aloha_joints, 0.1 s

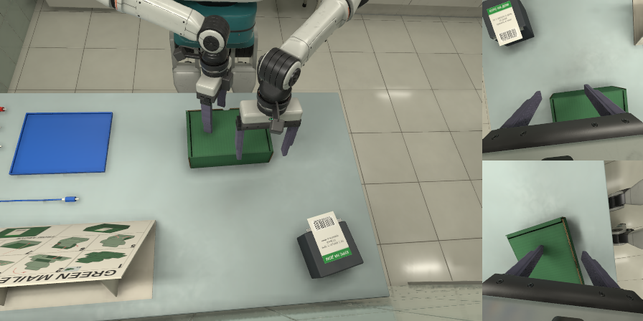R joints 116 13 -110 95 -75 73 10, 465 -18 78, 16 0 -99, -91 39 -14, 98. L joints 113 12 -113 59 -69 80 46, 614 98 132, 18 1 -98, 6 -100 0, 110. Torso joints 273. Base. Camera 923 -36 781, -40 11 -91, 7 99 9
[1.974, 0.203, -1.968, 1.035, -1.203, 1.399, 0.811, 0.86, 2.017, 0.232, -1.927, 1.663, -1.302, 1.267, 0.167, 0.76, 0.273, 0.000, 0.000, 0.000]

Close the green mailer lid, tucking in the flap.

[1.972, 0.201, -1.969, 1.029, -1.201, 1.400, 0.808, 0.86, 2.003, 0.236, -1.928, 1.656, -1.294, 1.263, 0.154, 0.76, 0.273, 0.000, 0.000, 0.000]
